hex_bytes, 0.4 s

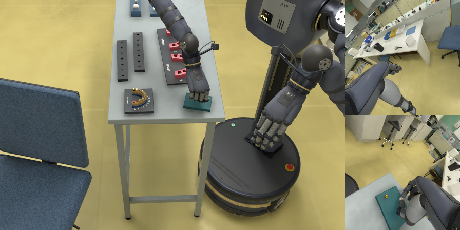R 141 1139 1086, -1 100 1, 38 2 -93, 0, tips 18 35 106, 19 55 108, 7 43 70, -10 40 62, -21 39 56. L 287 844 701, 0 100 0, 73 0 69, 96, tips 15 12 123, 21 -106 124, 4 -106 125, -13 -107 122, -28 -104 102. Base. Camera 1178, 2 75 66, 100 -3 0

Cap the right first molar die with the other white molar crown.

557724590938802835FFE80080080080080080080180080E8008008007FB80080F800800800800800800000800800800800800800800800800800800800800800800800800800
